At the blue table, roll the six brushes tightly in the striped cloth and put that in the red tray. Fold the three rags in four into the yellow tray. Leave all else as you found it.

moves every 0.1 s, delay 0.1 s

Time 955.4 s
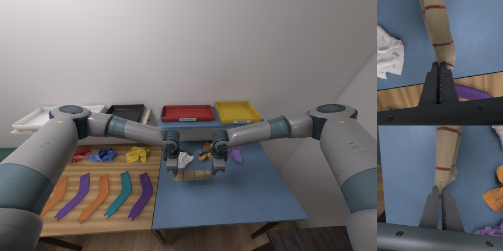C539 R531664341500600504500496600007e607563324 L478664341500600504500504400003e399567330 E500539

R502528493498500500500 L502528492
R502527493 L502527493498500499500
R502525494499500500500e496515500 L501525494
R501523495499500500500e496514500 L501523495
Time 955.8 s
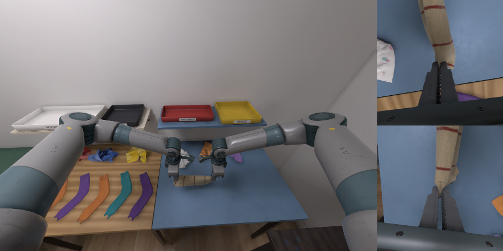C539 R532675339500600501500499600007e606570324 L479675339500600501500501400003e401574329 E500539

R500521496e496513500 L501521496499500500500
R500519496e496513500 L500519497
R500517497 L500517497
R500515497 L500515497
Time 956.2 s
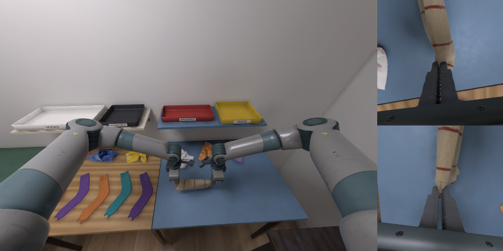C539 R532683338500600500500500600007e605575323 L479683338500600500500500400003e403580329 E500539

R500513498 L500513498
R500511498 L500511498
R500509498 L500509498
R499506498 L500506499
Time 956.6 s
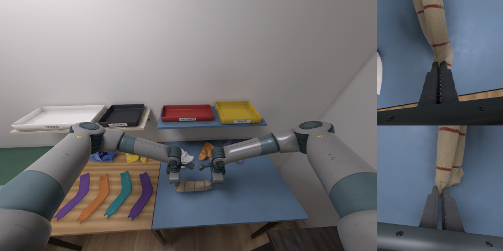C539 R532688337500600500500500600007e604578323 L479689337500600500500500400003e404583328 E500539

hold
hold
R500499499
hold
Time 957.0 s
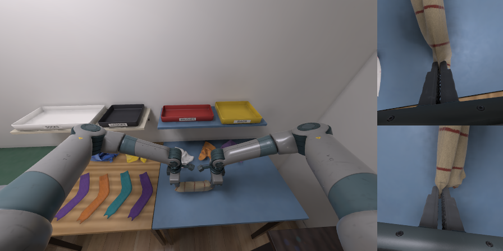C539 R532690337500600500500500600007e603579323 L479690337500600500500500400003e404584328 E500539

hold
hold
E500504
E500521
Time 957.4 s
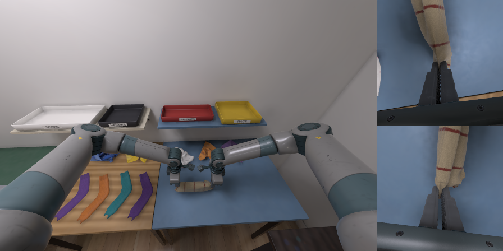C539 R532690337500600500500500600007e603579323 L479690337500600500500500400003e404584328 E500539

E500542
E500552
E500542
hold
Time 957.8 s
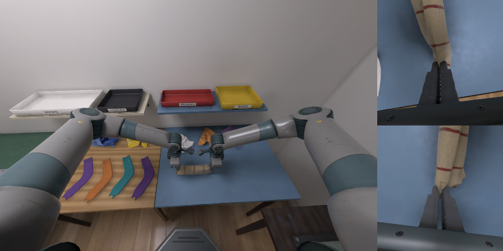C547 R532687338500600500500500600007e603576324 L480687339500600500500500400003e404581329 E500547

hold
hold
hold
hold
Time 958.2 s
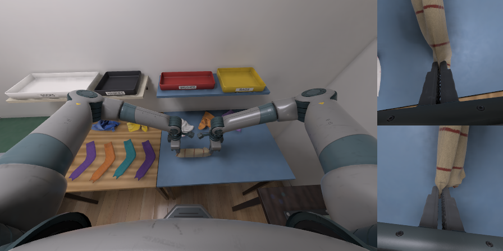C552 R532685339500600500500500600007e603574325 L480685340500600500500500400003e404579330 E500552

hold
R500499504 L499499504501500500500
R500499510 L499499509e504497502
R500500515501500500500 L500500514501500500500e504496502
R499500517502500500500 L500500516502500500500
R499500515 L500500515
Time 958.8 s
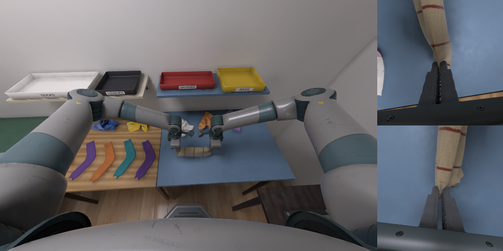C552 R532685342500600501500499600007e603574326 L480686343500600501500501400003e405579331 E500552

R499500511503500500500 L499500512503500500500
R500502505505500500500 L499502506505500500500
R500504500508500500500 L499504501508500500500
R500505497511500500500 L500505496511500500500
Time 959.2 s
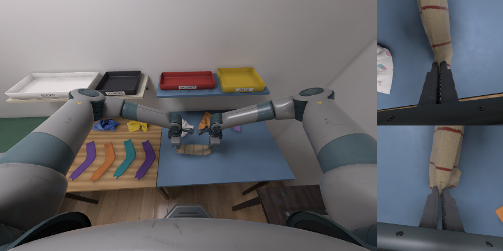C552 R532686347500600504500496600007e602575326 L479686347500600504500504400003e406579331 E500552

R500506495513500500500 L500506494512500500500
R500505493513500500500 L500505493513500500500
R500504492514500501500 L500504493514500500500
R500502491515500501500e504515493 L500502491515500500500
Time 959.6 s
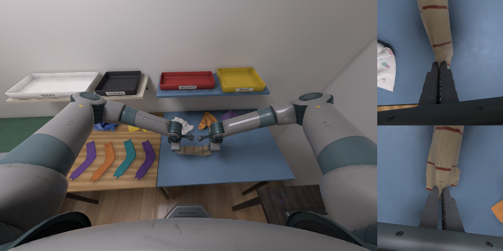C552 R532689346501598518500482598007e604579324 L479689346500598518500518402003e405582330 E500552

R499502490516500500500e503518493 L500502489515500500500
R499500490516500500500 L500500489516500500500
R499500489516500500500 L500500489516500500500
R499500489516500500500 L500500489516500500500e506519494
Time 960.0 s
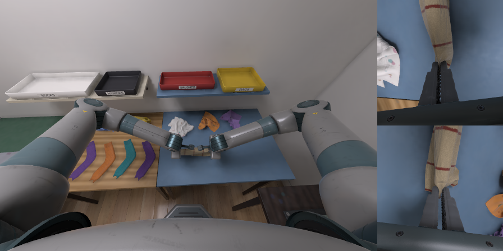C552 R532689343500593537500463593007e605585321 L479689343500593536500536407003e405588328 E500552

R499501489515500500500 L500501489516500500500
R499502490515500500500 L500502490515500500500
R499503490515500501500 L500504489515500500500
R499504489515500501500 L500504490515500500500
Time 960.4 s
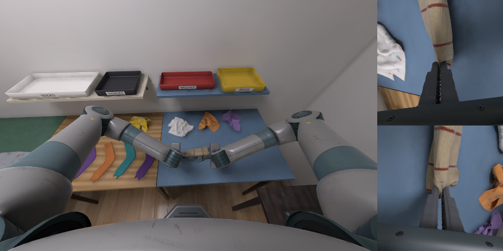C552 R532690340500584554500446584007e605594317 L479690340500584554500554416003e407596325 E500552

R499505489515500500500 L500505490515500500500
R499505490515500500500e495531483 L500505490515500500500e507530485
R499505491514500500500e499532479 L500505491514500500500e502533480
R500504492511500500495e500527481 L499504492511500500500e498530479
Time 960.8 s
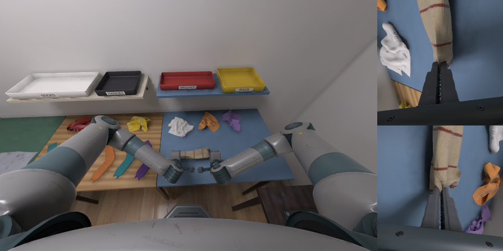C552 R532692336500573568500432573004e604605312 L479692336500573568500568427003e410606321 E500552

R500503493509500500500 L499503494509500500500e497524482
R500501496 L499502496
hold
R500499500501500500500
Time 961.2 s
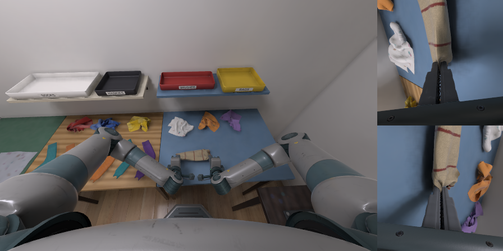C552 R532694334500565576500424565002e603613307 L479694334500565576500576435003e409615315 E500552

hold
hold
L500499498
hold
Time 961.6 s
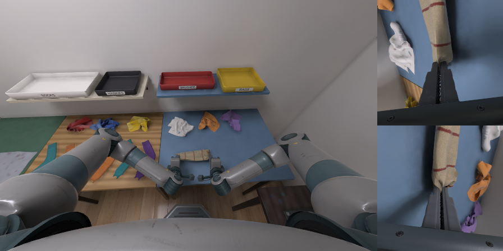C552 R532694334500564577500423564002e603613306 L479694334500565576500576435003e409615314 E500552

hold
hold
hold
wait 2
R499499500 L500500500
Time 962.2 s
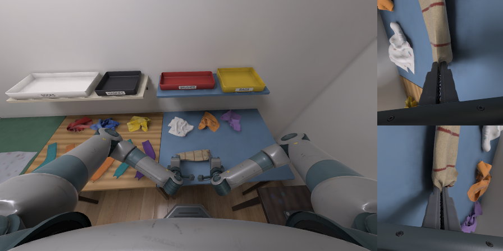C552 R532694334500564577500423564002e603613307 L479694334500565576500576435003e409615314 E500552

hold
hold
L499499499
hold
hold
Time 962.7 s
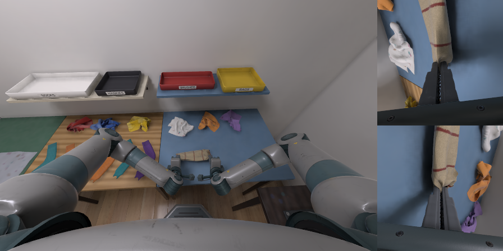C552 R532694334500564577500423564002e603613307 L479694334500565576500576435003e409615314 E500552

R500500498500500500510 L500499499501500500510e498503497
R500500498500500500517 L500500499501500500516e496506494
L500500498
R500499498500500500505 L499499498500500500505
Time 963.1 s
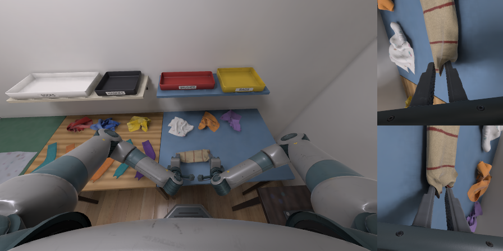C552 R532694334500564577500423564019e603613306 L479694334500564577500577436019e409616313 E500552

hold
hold
R502498498e504500497 L497498499
R505498498e510500494 L494498498500500500503
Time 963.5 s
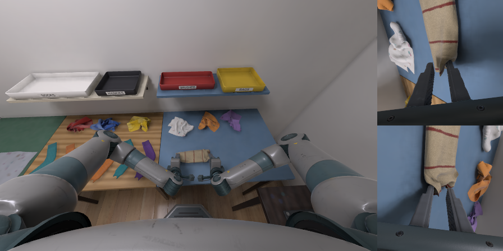C552 R532694334500564577500423564024e603613306 L479694334500564577500577436024e408617313 E500552

R510498498499500500500e513498493 L490498498499500500500
R512498498498500500504 L487498498498500500500
R513498498498500500500 L487497498498500500500
R511497499497500500500 L489497498497500500504
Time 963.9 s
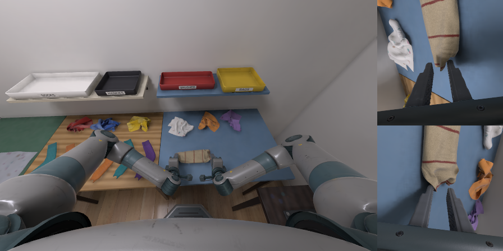C552 R535693333500565576500424565029e607613304 L476694334500565576500576435027e405616313 E500552

R508496499496500500500 L492497499496500500500
R505494501495500500506 L495495500494500500504
R503493502492500500500 L497493502492500500500
R502491503490500500505 L497491504490500500505
